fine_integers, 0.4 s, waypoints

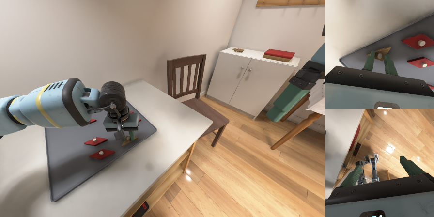R 386 -277 275, 0 0 -100, 0 -100 0, 110. L 495 149 31, 1 0 -100, -6 100 0, 27. Base. Head 0 41. Camera 232 1 422, 75 1 -66, 1 -100 0
38554,-27657,27549,-31415,8,-7,11000,49486,14856,3073,-979,31314,49,2712,0,0,0,87,7184

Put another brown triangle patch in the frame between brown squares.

38554,-27654,27550,-31415,7,-8,11000,49478,14849,3097,-979,31316,40,251,-3,-10,0,87,7184
